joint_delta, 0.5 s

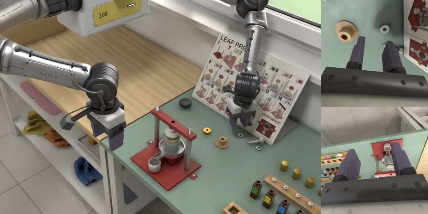R joints 111 61 -124 112 94 -72 -43, 471 -341 327, 0 0 -100, -100 0 0, 60. L joints 75 34 -116 86 78 -56 -150, 516 215 80, 0 0 -100, 46 89 0, 35. Torso joints 453. Base. Camera 1067 -728 994, -56 54 -63, 68 73 2

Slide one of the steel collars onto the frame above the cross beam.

R500500500500500500500500 L464490487422517551416500 B500500500
